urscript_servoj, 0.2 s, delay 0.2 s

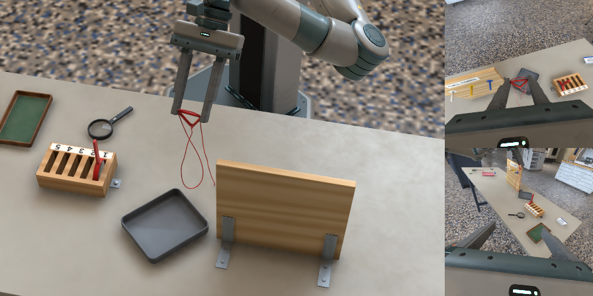R joints 48 31 -24 108 -86 84 -32, 596 -73 242, 7 86 -51, 100 -6 3, 128. L joints 47 67 -18 121 -130 105 56, 595 547 280, 58 33 -75, 50 -87 0, 48. Torso joints 719. Camera 1168 1335 1322, -41 -50 -76, -77 64 0
servoj([0.8399, 0.5393, -0.4198, 1.8855, -1.4945, 1.4672, -0.5537]) # right
rq_move(0) # right
servoj([0.8134, 1.1744, -0.3201, 2.1102, -2.2714, 1.8351, 0.9720]) # left
rq_move(160) # left
set_torso([0.719])

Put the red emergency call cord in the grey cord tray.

servoj([0.8400, 0.5397, -0.4189, 1.8885, -1.4933, 1.4672, -0.5517]) # right
servoj([1.0587, 1.0571, -0.5036, 1.7941, -2.3304, 1.7621, 0.7843]) # left
rq_move(169) # left
